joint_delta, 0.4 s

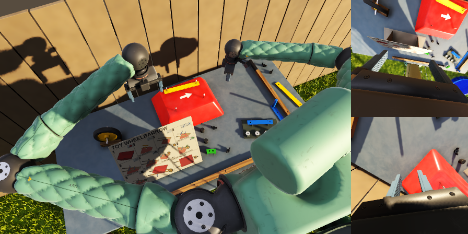R joints 67 48 -80 105 -107 86 4, 749 -227 205, 0 0 -100, -79 61 0, 42. L joints 97 60 -83 128 101 -98 69, 591 250 507, 0 0 -100, 0 -100 0, 110. Torso joints 793. Base. Camera -5 283 1303, 49 -11 -87, -35 -93 -8

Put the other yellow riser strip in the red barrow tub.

R478618512543516475565500 L500499500499500499500500 B500500500
